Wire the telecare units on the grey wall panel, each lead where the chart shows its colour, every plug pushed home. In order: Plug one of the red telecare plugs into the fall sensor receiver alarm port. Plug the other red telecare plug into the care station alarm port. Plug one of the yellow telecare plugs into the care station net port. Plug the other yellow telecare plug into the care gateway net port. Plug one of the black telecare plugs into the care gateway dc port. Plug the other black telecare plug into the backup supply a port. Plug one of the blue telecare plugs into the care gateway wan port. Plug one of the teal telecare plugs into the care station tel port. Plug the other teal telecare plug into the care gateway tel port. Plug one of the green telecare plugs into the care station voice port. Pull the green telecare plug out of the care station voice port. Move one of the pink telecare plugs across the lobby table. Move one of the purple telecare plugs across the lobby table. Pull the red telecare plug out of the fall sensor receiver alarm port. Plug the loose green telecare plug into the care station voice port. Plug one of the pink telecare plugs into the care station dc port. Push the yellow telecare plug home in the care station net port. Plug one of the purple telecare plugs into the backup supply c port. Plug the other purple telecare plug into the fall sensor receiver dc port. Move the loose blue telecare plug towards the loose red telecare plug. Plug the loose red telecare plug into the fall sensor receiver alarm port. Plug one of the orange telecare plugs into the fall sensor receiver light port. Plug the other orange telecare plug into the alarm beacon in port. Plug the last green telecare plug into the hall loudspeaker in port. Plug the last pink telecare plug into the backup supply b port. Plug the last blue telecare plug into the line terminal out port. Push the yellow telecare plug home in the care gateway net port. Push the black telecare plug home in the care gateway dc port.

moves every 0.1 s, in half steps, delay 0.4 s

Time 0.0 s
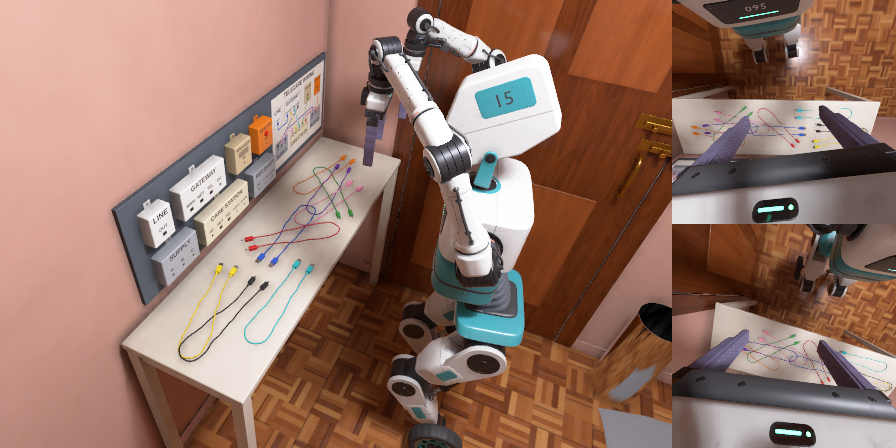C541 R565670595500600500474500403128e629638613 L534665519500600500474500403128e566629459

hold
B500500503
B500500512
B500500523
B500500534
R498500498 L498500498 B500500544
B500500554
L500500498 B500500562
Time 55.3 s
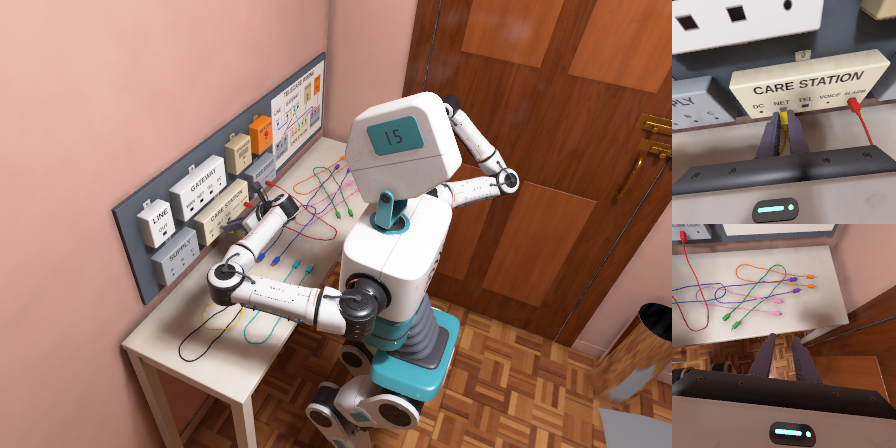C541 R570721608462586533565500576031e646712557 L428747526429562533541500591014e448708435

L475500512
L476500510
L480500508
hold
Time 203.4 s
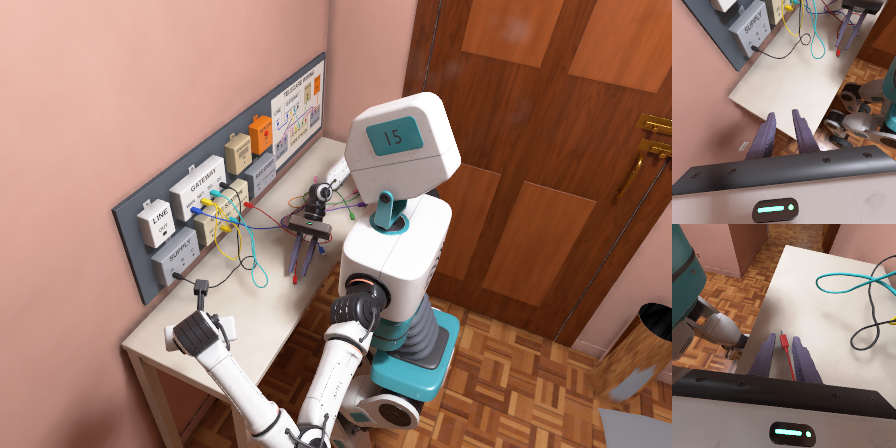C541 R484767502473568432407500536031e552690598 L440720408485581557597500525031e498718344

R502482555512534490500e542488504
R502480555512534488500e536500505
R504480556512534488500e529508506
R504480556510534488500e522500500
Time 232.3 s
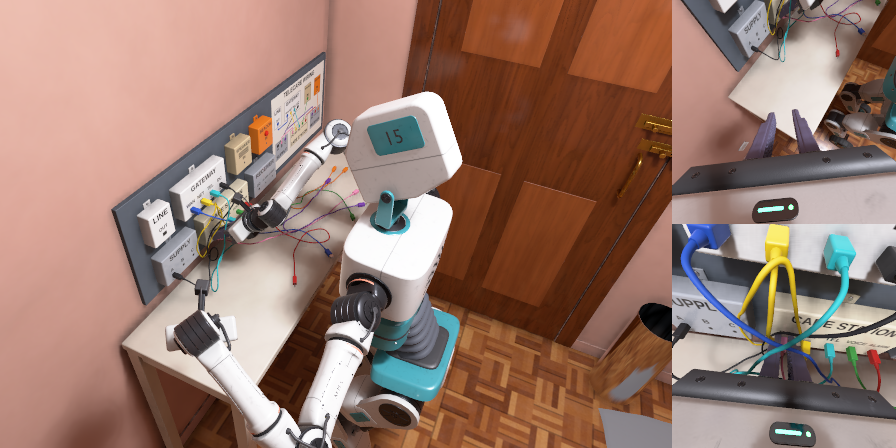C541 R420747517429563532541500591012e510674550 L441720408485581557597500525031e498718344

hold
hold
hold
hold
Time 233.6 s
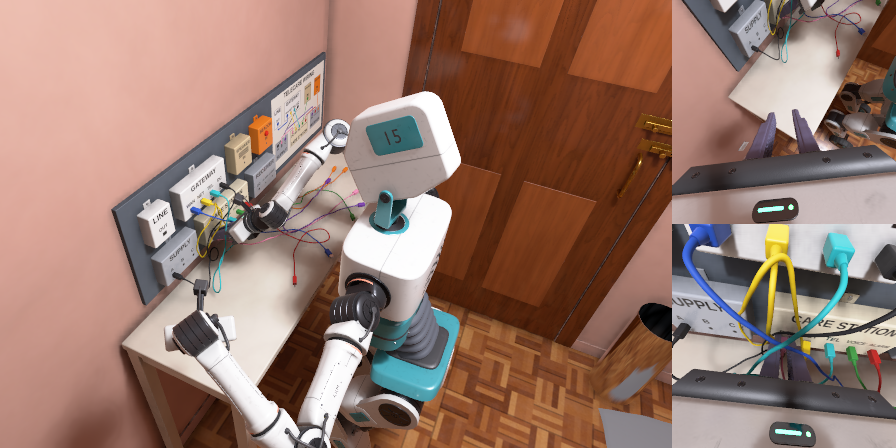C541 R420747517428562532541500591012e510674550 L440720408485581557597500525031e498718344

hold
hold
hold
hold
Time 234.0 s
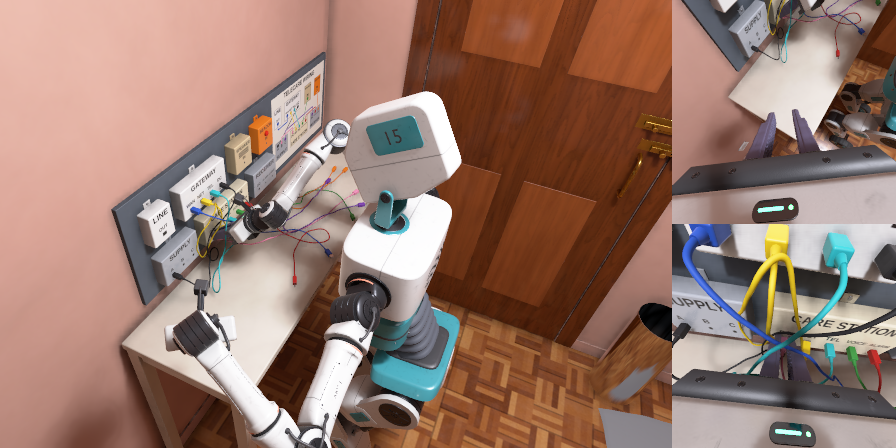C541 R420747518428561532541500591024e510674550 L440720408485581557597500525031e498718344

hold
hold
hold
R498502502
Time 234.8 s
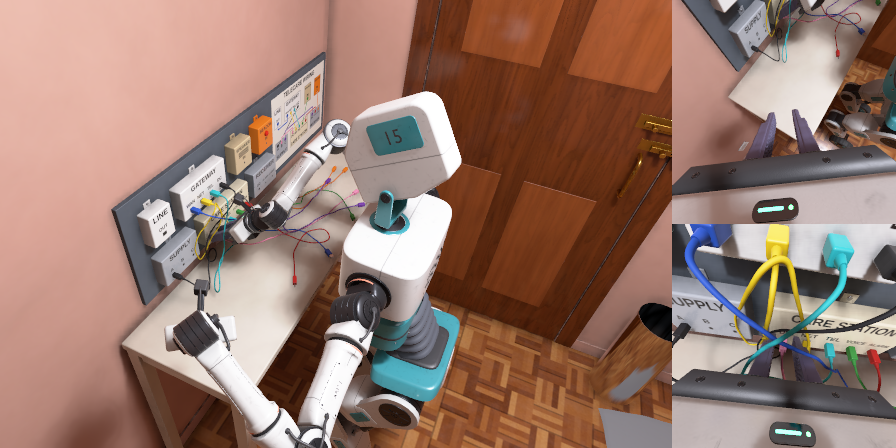C541 R420747517428561533541500591031e510674550 L440720408485581557597500525031e498718344

R511490496
R525480488e513478498
R538470483e517468497
R549466479e521466498
R551468487
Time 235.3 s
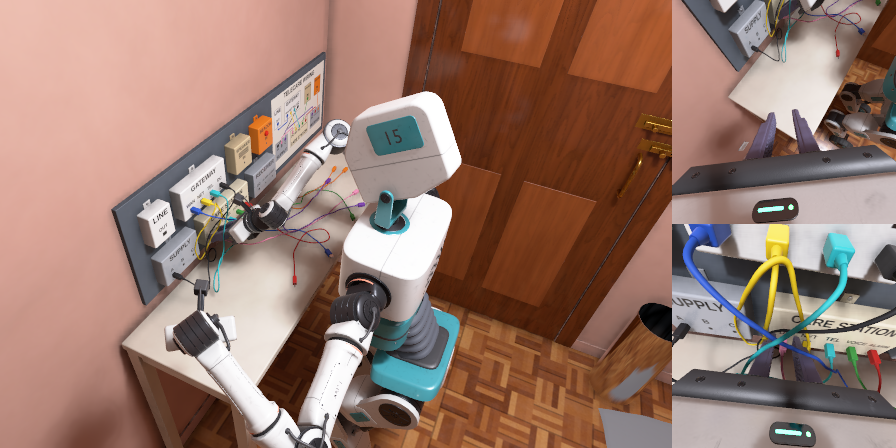C541 R420747517428562533541500591031e510673550 L440720408485581557597500525031e498718344

R546478503500500500510
R536490523
R527500540
R520510536
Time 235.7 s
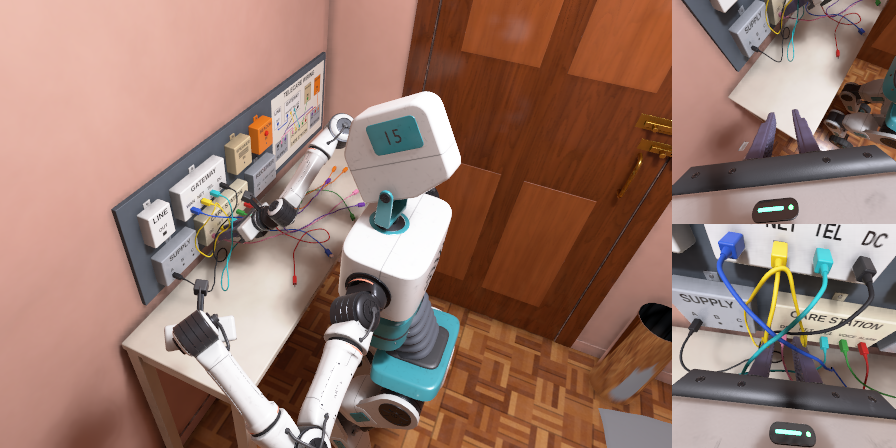C541 R428741514428561532541500591031e513668550 L440720408485581557597500525031e498718344

R516518523500502498500
R508512512
R501504504
hold
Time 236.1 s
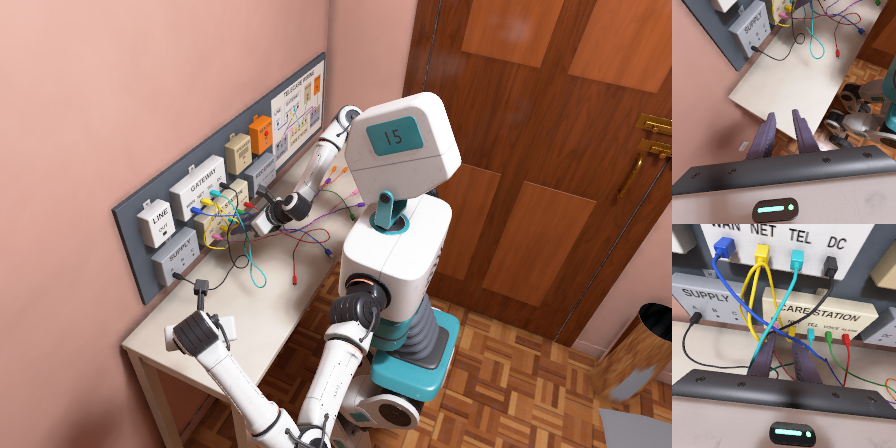C541 R437739519428561532541500591041e519665557 L440720408485581557597500525031e498718344

hold
hold
hold
hold
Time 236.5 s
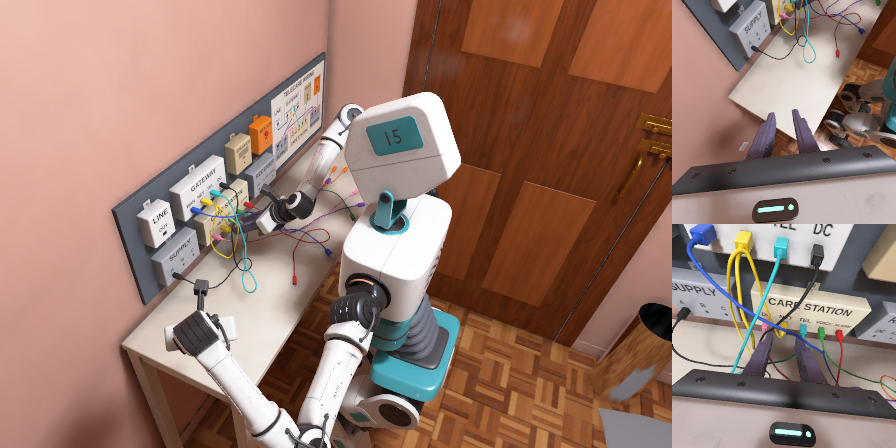C541 R438741522428562533541500591041e519665558 L440720408485581557597500525031e498718344

hold
hold
hold
hold
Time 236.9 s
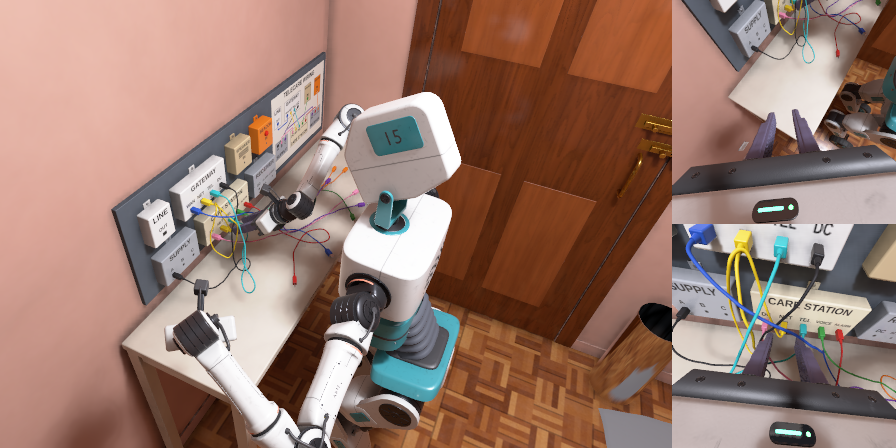C541 R438741522428562533541500591041e519665558 L440720408485581557597500525031e498718344

hold
hold
hold
hold
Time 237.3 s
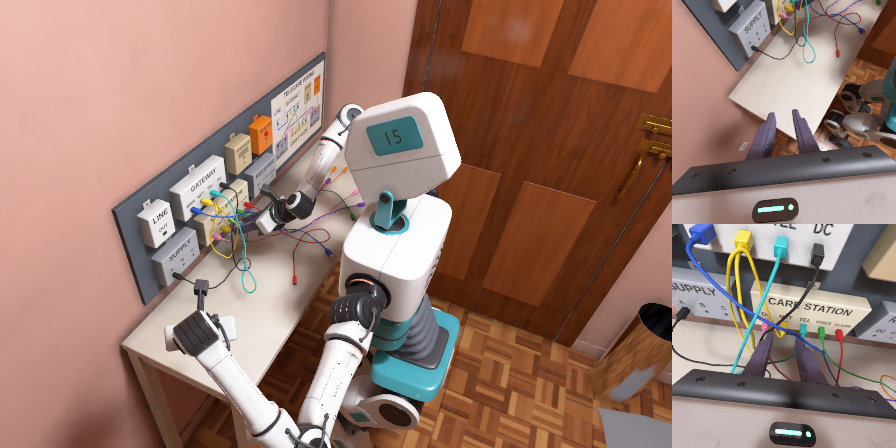C541 R438741522428562533541500591041e519665558 L440720408485581557597500525031e498718344

hold
R496512501
R491524504
R482528509e490512500
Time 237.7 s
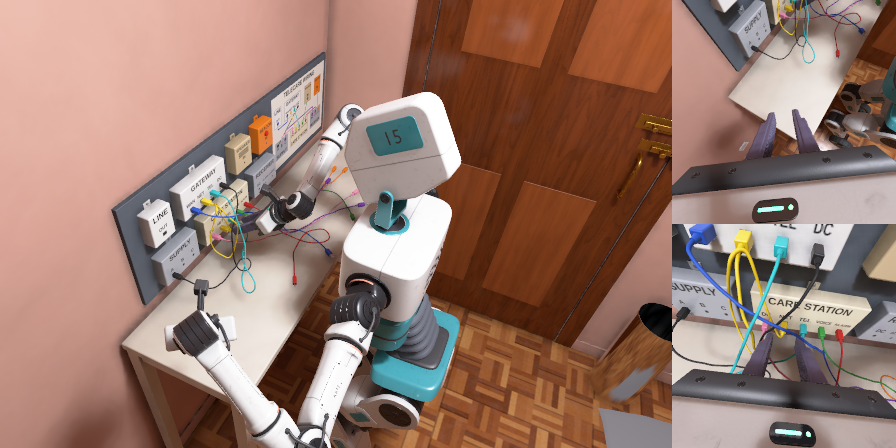C541 R438741522428562533541500591041e519665558 L440720408485581557597500525031e498718344

R473526511e490514500
R469520512e489516502
R466514516e491516504
R471508513e495512507
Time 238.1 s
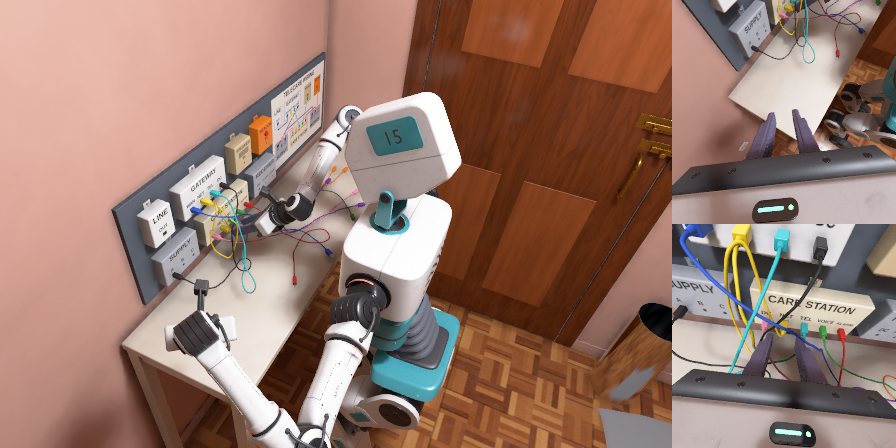C541 R437744522428562533541500591041e517668558 L440720408485581557597500525031e498718344

R478504510e497508504
R489502506e500502502
Re500500502
R500500500
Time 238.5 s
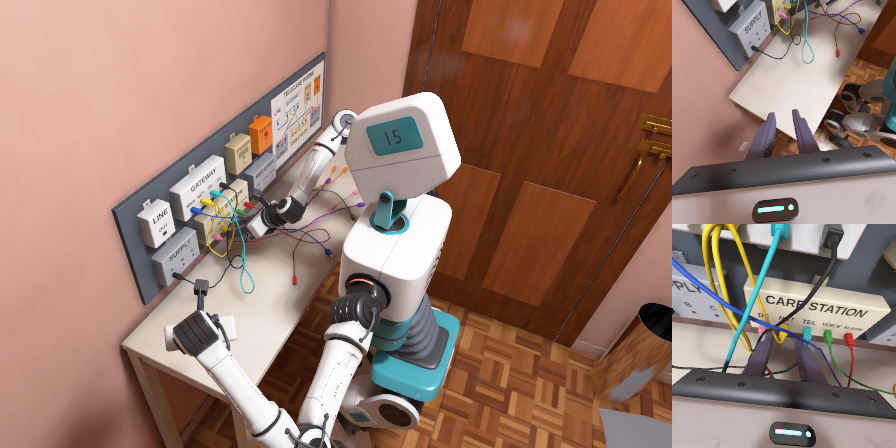C541 R430748525429562533541500591041e515671558 L440720408485581557597500525031e498718344

R500500500498498502460
hold
R500500500500500500500
hold
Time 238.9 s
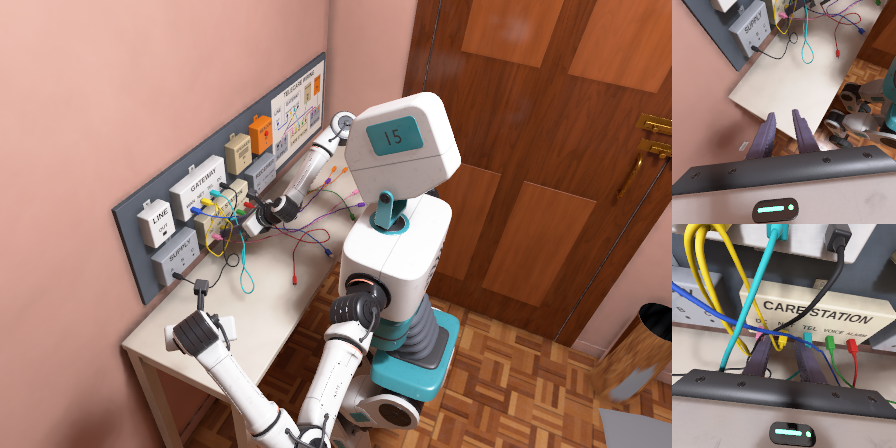C541 R428748526428562533541500591041e515672558 L440720408485581557597500525031e498718344

hold
R500500502
hold
hold
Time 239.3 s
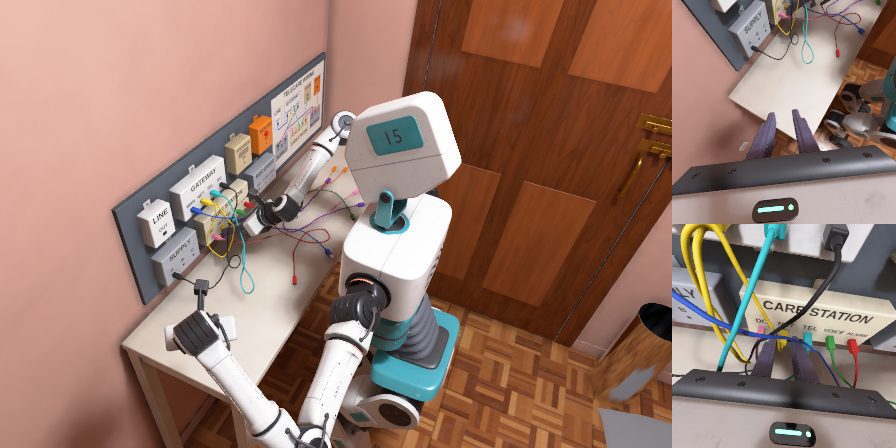C541 R428748526428562532541500591014e515672559 L440720408485581557597500525031e498718344

hold
hold
hold
hold
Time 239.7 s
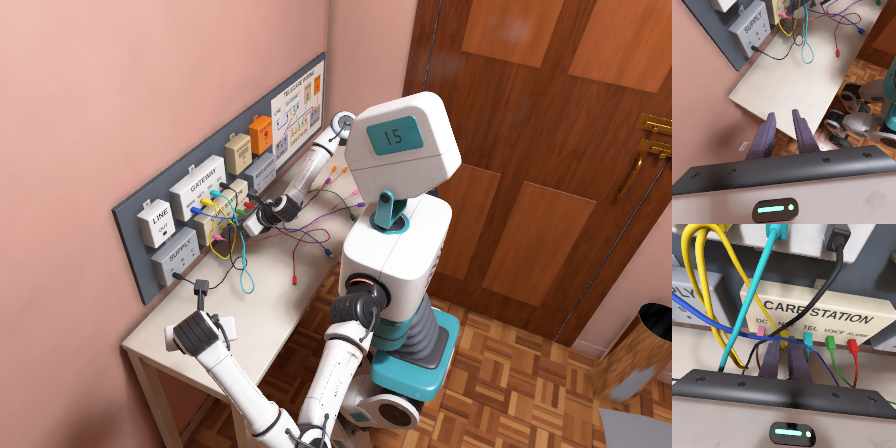C541 R428748526428562532541500591014e515672559 L440720408485581557597500525031e498718344

hold
hold
hold
R495500503
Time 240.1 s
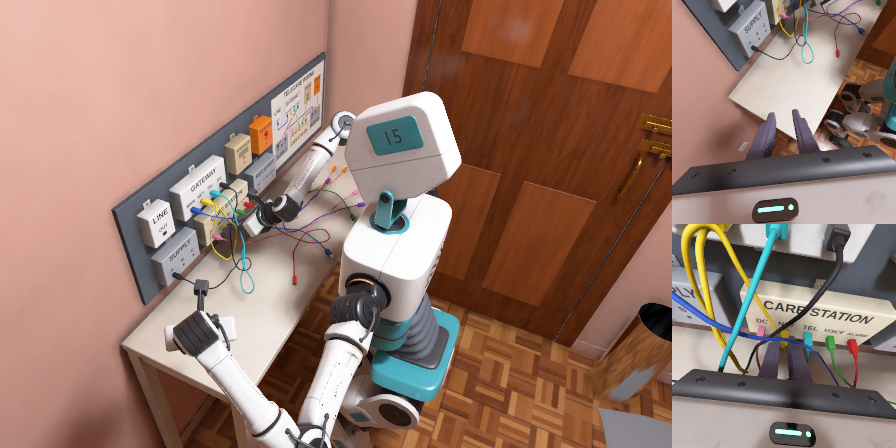C541 R428748526428562532541500591014e515672559 L440720408485581557597500525031e498718344

R491500504
R484500507
R480500510
hold
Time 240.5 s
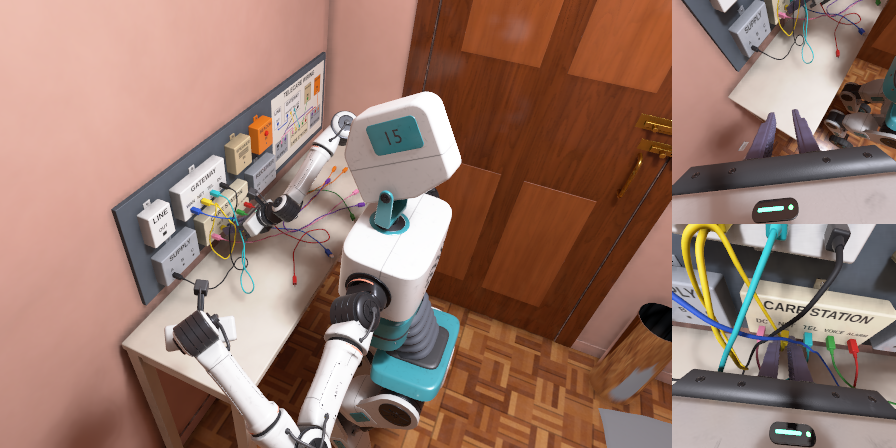C541 R428748526428562532540500591014e515672559 L440720408485581557597500525031e498718344

hold
hold
hold
hold
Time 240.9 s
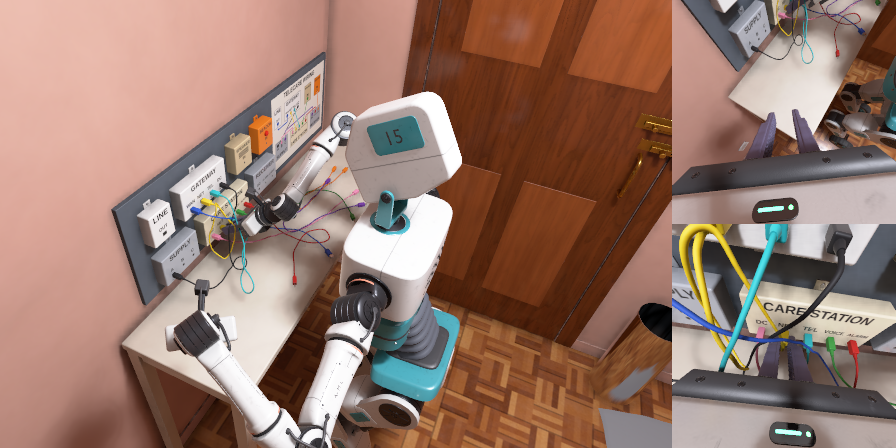C541 R427748526429563532541500591014e515672559 L441720408485581557597500525031e498718344

hold
hold
hold
R491500504502500502527
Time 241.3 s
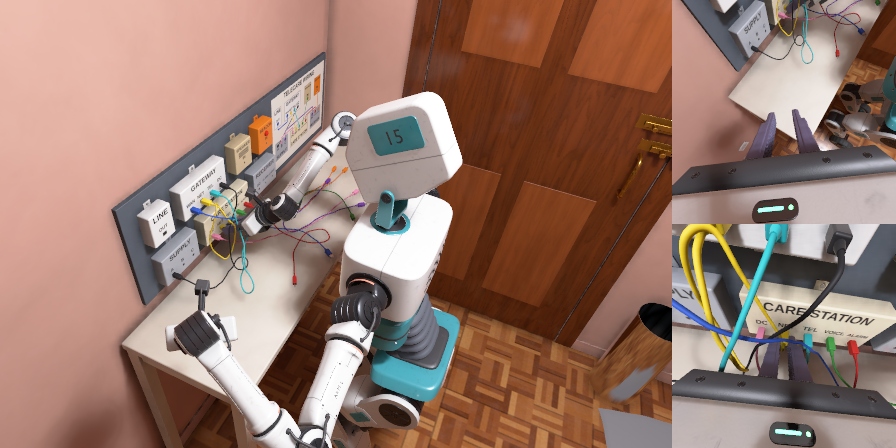C541 R427748527429563532541500591014e515672559 L441720408485581557597500525031e498718344

R498500500
R500500500
R500500498500500502500
hold
hold
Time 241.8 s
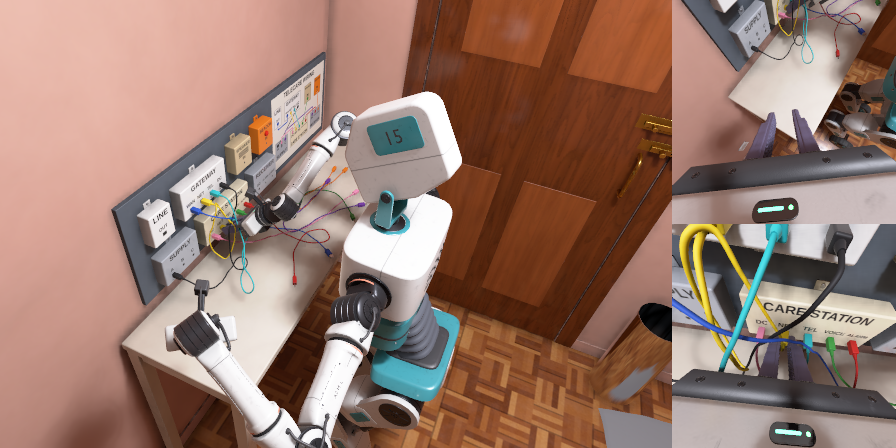C541 R427748527429562532541500591014e515672559 L440720408485581557597500525031e498718344

hold
hold
hold
hold
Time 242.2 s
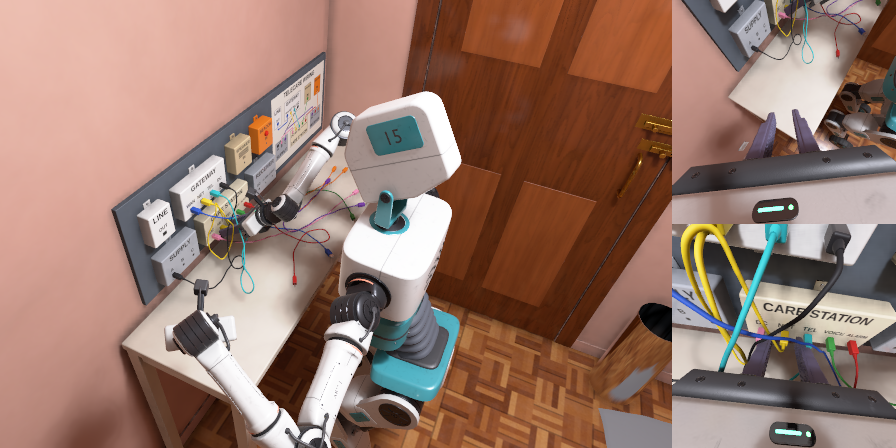C541 R427748526428562532541500591041e515672559 L440720408485581557597500525031e498718344

hold
R502500498
hold
R500500500
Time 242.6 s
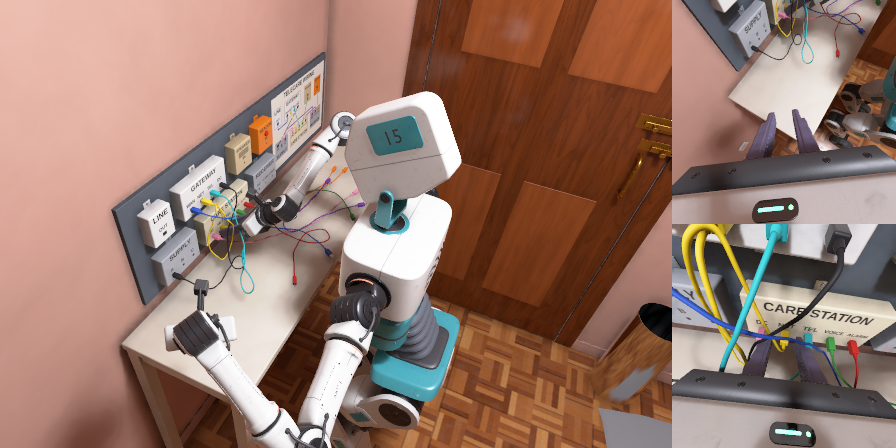C541 R427748526428562532541500591041e515672559 L440720408485581557597500525031e498718344

hold
hold
R509498498
R520494494e507486495
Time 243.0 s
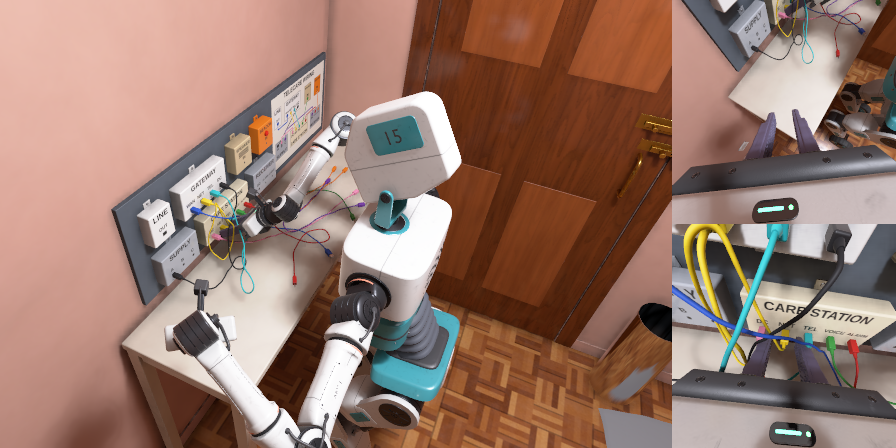C541 R427748526428562532541500591041e515672559 L440720408485581557597500525031e498718344

R531486488
R542478482
R551466479
R558456474
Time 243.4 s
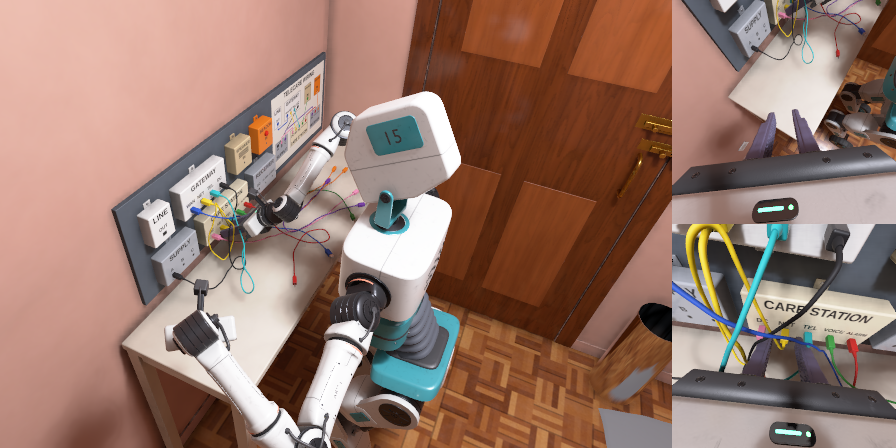C541 R429748526428561532541500591041e515671559 L440721408485581557597500525031e498718344

R566452474500502498500e529458489
R576452476500504498500e533454488
R584462487500510500500e532460490
R586474506500516500490
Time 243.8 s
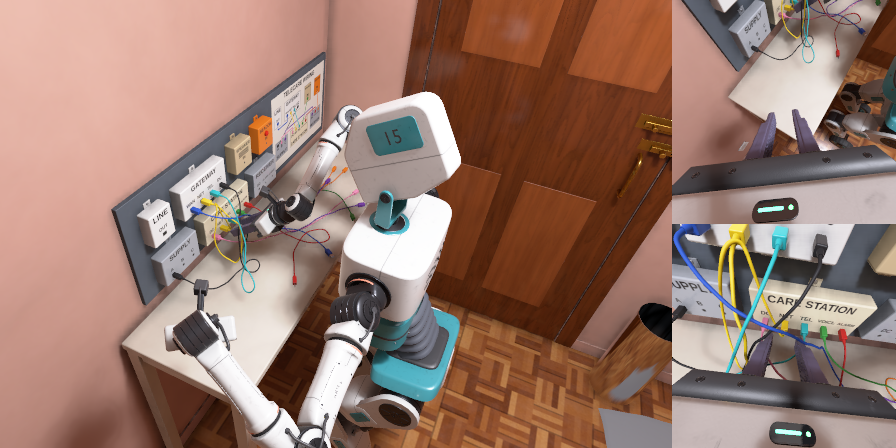C541 R440741521428561532541501591041e520665559 L440720408485581557597500525031e498718344

R574490530500524498500
R555504553500530498500
R542512569500536498500
R534516576500538498500e505500507
